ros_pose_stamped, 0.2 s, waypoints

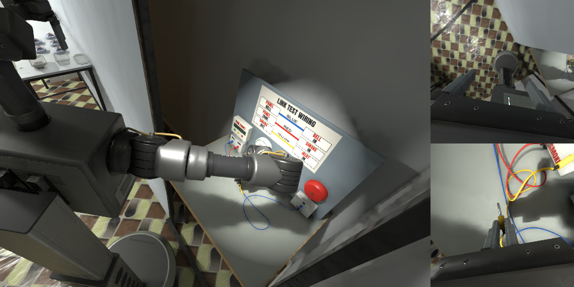R 349 -574 951, 18 8 -98, 41 -91 0, 12. L 355 168 1539, 0 0 -100, 0 -100 0, 110. Base. Camera -262 -444 1842, 69 3 -72, 13 -99 9
right_pose: {position: {x: 0.3493, y: -0.5737, z: 0.9515}, orientation: {x: -0.972, y: -0.210, z: -0.097, w: 0.022}}
right_gripper: {position: 0.0124}
left_pose: {position: {x: 0.3552, y: 0.1676, z: 1.5395}, orientation: {x: 1.000, y: 0.000, z: 0.000, w: 0.000}}
left_gripper: {position: 0.1100}
base: {forward: 0.0000, left: 0.0000, turn_left: 0.000}

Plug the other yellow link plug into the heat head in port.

right_pose: {position: {x: 0.3535, y: -0.6214, z: 0.9471}, orientation: {x: -0.993, y: 0.000, z: -0.116, w: -0.006}}
right_gripper: {position: 0.0000}
left_pose: {position: {x: 0.3556, y: 0.1677, z: 1.5393}, orientation: {x: 1.000, y: 0.000, z: 0.000, w: 0.001}}
